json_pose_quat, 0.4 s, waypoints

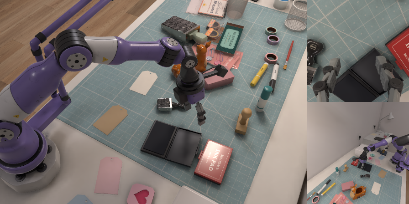R 310 333 67, 17 7 -98, 86 -50 11, 54. Camera 460 -148 715, -32 55 -77, 86 51 0
{"arm": {"position": [0.310, 0.333, 0.067], "rotation": [0.012, 0.862, 0.498, 0.095], "gripper": 0.054}}

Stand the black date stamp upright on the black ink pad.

{"arm": {"position": [0.260, 0.384, 0.057], "rotation": [-0.001, 0.959, 0.283, 0.008]}}
